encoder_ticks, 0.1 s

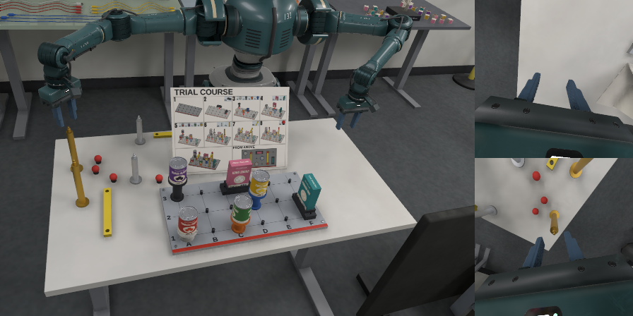R joints 82 86 -76 54 -94 94 -77, 330 -714 209, 0 0 -100, 70 -71 0, 40. L joints 107 57 -120 116 -88 72 57, 402 255 140, -1 0 -100, 1 -100 0, 52. Torso joints 423. Base. Camera 1367 -590 934, -70 31 -65, 30 95 12
2975,3029,1183,2661,983,3122,1170,40,3266,2696,677,3365,1044,2866,2694,52,423,0,0,2048

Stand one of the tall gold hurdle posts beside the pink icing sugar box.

2974,3028,1182,2659,983,3119,1169,40,3266,2696,677,3366,1044,2866,2694,52,423,0,0,2048
